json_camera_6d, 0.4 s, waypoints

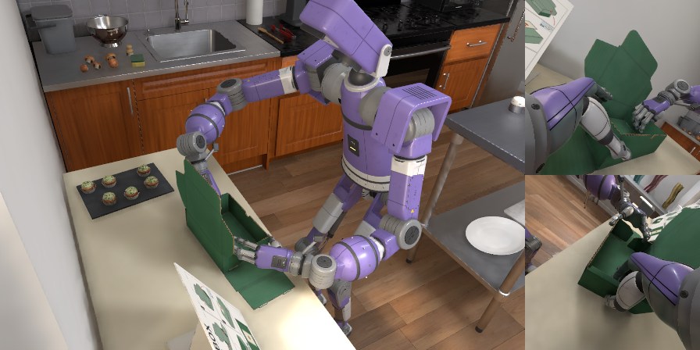R -166 110 1317, -9 75 65, 52 59 -61, 16, tips 15 34 123, 21 64 125, 4 66 125, -13 67 121. L -33 184 1177, -57 -30 76, 80 0 60, 96, tips 15 14 122, 21 -102 125, 6 -106 124, -5 -106 119. Base. Camera 1772, 5 -80 -60
{"right": {"position": [-0.166, 0.110, 1.317], "rotation": [0.847, -0.286, 0.449, 0.524, 0.594, -0.610], "gripper": 0.016, "thumb": [0.015, 0.034, 0.123], "index": [0.021, 0.064, 0.125], "middle": [0.004, 0.066, 0.125], "ring": [-0.013, 0.067, 0.121]}, "left": {"position": [-0.033, 0.184, 1.177], "rotation": [0.177, -0.954, -0.242, 0.800, -0.004, 0.600], "gripper": 0.096, "thumb": [0.015, 0.014, 0.122], "index": [0.021, -0.102, 0.125], "middle": [0.006, -0.106, 0.124], "ring": [-0.005, -0.106, 0.119]}, "base": [0.000, 0.000, 0.000]}

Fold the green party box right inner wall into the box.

{"right": {"position": [-0.167, 0.110, 1.318], "rotation": [0.847, -0.288, 0.447, 0.524, 0.596, -0.609], "gripper": 0.000, "thumb": [0.016, 0.042, 0.121], "index": [0.021, 0.055, 0.123], "middle": [0.004, 0.062, 0.124], "ring": [-0.012, 0.067, 0.121]}, "left": {"position": [-0.034, 0.185, 1.177], "rotation": [0.177, -0.954, -0.242, 0.800, -0.004, 0.600], "gripper": 0.096, "thumb": [0.015, 0.013, 0.122], "index": [0.021, -0.105, 0.124], "middle": [0.004, -0.104, 0.125], "ring": [-0.012, -0.099, 0.122]}, "base": [0.000, 0.000, 0.000]}
